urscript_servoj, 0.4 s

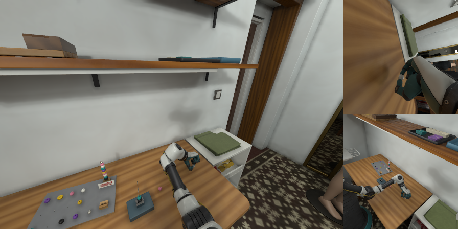R joints 39 10 64 -42 -94 41, 520 -447 31, -40 -29 -87, 49 -87 7, 5, tips 18 32 107, 18 60 108, 6 44 67, -10 41 60, -21 40 54. Torso joints 313. Base. Camera 106 -48 628, 80 -44 -40, -47 -88 3
servoj([0.6859, 0.1676, 1.1094, -0.7252, -1.6448, 0.7125])
rq_move(241)
set_thumb([0.018, 0.032, 0.107])
set_index([0.018, 0.060, 0.108])
set_middle([0.006, 0.044, 0.067])
set_ring([-0.010, 0.041, 0.060])
set_little([-0.021, 0.040, 0.054])
set_torso([0.313])
set_base([0.000, 0.000, 0.0000])

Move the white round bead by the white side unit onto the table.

servoj([0.6860, 0.0983, 1.0074, -0.8289, -1.6190, 0.5839])
rq_move(250)
set_thumb([0.018, 0.033, 0.106])
set_index([0.018, 0.057, 0.106])
